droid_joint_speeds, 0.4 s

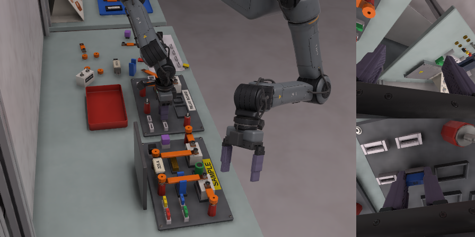R joints 58 16 -107 93 -65 -32 2, 312 -41 45, 0 0 -100, -29 -96 0, 28. L joints -19 15 20 126 18 -89 -17, 363 505 237, 31 41 -86, -26 90 34, 94. Torso joints 628. Base. Camera 970 1166 1098, -41 -68 -61, -87 49 5

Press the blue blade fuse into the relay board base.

[0.00, 0.00, 0.00, 0.00, 0.00, 0.00, 0.00, 0.57, 0.00, 0.00, 0.00, 0.00, 0.00, 0.00, 0.00, 0.00, 0.000, 0.000, 0.000, 0.000]
